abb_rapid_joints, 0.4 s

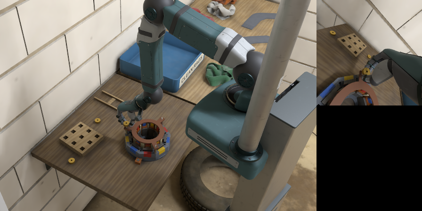R joints -12 68 117 -42 0, 495 107 114, 0 0 -100, 98 21 0, 18, tips 15 29 124, 23 64 125, 7 61 125. Torso joints 920. Base. Camera -300 812 1214, 48 -55 -68, -72 -70 5
MoveAbsJ [-11.8,67.7,117.5,-42.1,-0.1], vmax, fine, tool0;
g_MoveTo 17.7;
Set_thumb [15.1,29.4,123.8];
Set_index [23.1,63.6,124.7];
Set_middle [6.6,60.6,125.0];
Set_torso [920.5];
Set_base [0.0,0.0,0.0];

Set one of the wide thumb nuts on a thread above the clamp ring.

MoveAbsJ [-11.8,68.5,116.8,-42.2,-0.1], vmax, fine, tool0;
g_MoveTo 2.5;
Set_thumb [16.6,46.0,118.4];
Set_index [21.8,55.1,121.9];
Set_middle [6.1,53.0,121.9];
Set_base [-0.1,0.0,0.0];
